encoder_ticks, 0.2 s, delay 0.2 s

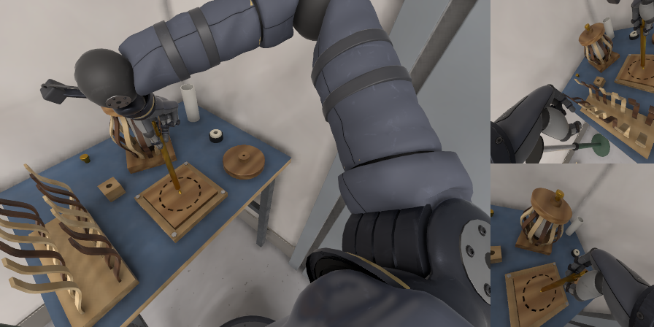R joints 120 27 -112 108 -101 90 -66, 533 -127 240, -1 0 -100, 80 -60 0, 8, tips 15 35 124, 24 58 125, 7 57 125, -10 43 56, -22 42 51. L joints 90 59 -60 119 80 -87 39, 490 211 310, 0 0 -100, -95 32 0, 11, tips 15 -29 124, 15 -65 125, 6 -44 74, -10 -40 66, -22 -39 60. Torso joints 659. Base. Camera 114 -49 570, 53 -42 -73, -62 -79 0
3416,2358,773,3281,904,3073,1298,8,15,35,124,24,58,125,7,57,125,-10,43,56,-22,42,51,3067,2721,1361,3406,2958,1054,2497,11,15,-29,124,15,-65,125,6,-44,74,-10,-40,66,-22,-39,60,659,0,0,2048

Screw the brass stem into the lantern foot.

3414,2358,772,3283,903,3073,1301,0,17,46,121,23,53,123,6,52,122,-10,43,56,-21,41,52,3067,2721,1361,3407,2958,1054,2497,11,15,-29,124,15,-66,125,6,-44,74,-10,-40,66,-21,-39,60,659,0,0,2048
